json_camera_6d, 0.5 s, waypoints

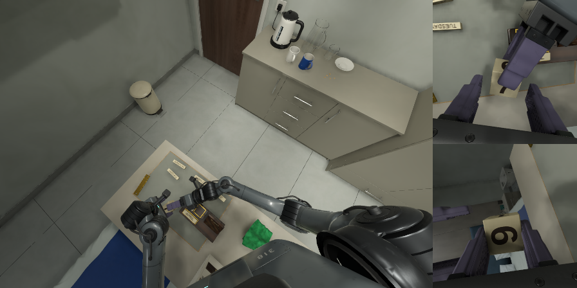R -210 299 743, -90 39 18, 27 18 95, 44. L -231 289 698, 13 29 95, 58 75 -31, 61. Base. Camera 988, 0 -36 -93
{"right": {"position": [-0.210, 0.299, 0.743], "rotation": [-0.338, -0.902, 0.269, 0.268, 0.182, 0.946], "gripper": 0.044}, "left": {"position": [-0.231, 0.289, 0.698], "rotation": [0.803, -0.592, 0.065, 0.580, 0.753, -0.310], "gripper": 0.061}, "base": [0.000, 0.000, 0.000]}

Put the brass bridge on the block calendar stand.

{"right": {"position": [-0.161, 0.319, 0.754], "rotation": [-0.494, -0.866, 0.073, 0.548, -0.245, 0.800], "gripper": 0.036}, "left": {"position": [-0.346, 0.256, 0.777], "rotation": [0.648, -0.725, 0.233, 0.761, 0.599, -0.250], "gripper": 0.052}, "base": [0.000, 0.000, 0.000]}
